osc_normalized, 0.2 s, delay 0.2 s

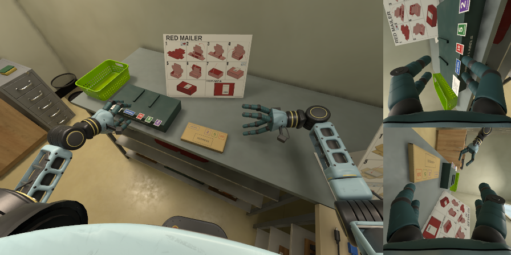R 519 -128 929, -1 96 -28, -8 27 96, 112, tips 18 -66 131, 19 66 131, -19 66 131, -19 -66 131. L 475 353 926, 86 -20 -46, -45 11 -89, 55, tips 18 34 131, 19 -37 131, -19 -40 131, -19 38 131. Base. Head 10 54. Camera 124 13 1395, 57 10 -81, 18 -98 0

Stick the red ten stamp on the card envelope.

[0.000, 0.000, 0.000, 0.000, 0.000, 0.000, -1.00, 0.000, 0.000, 0.000, 0.000, 0.000, 0.000, 0.000, 0.000, 0.000, 0.000, 0.000, 0.000, 0.023, -0.009, -0.080, 0.000, 0.000, 0.000, 0.56, 0.000, -0.016, 0.000, 0.000, 0.022, 0.000, 0.000, 0.046, 0.001, 0.000, -0.040, 0.001, 0.000, 0.000, 0.000, 0.000, 0.000]
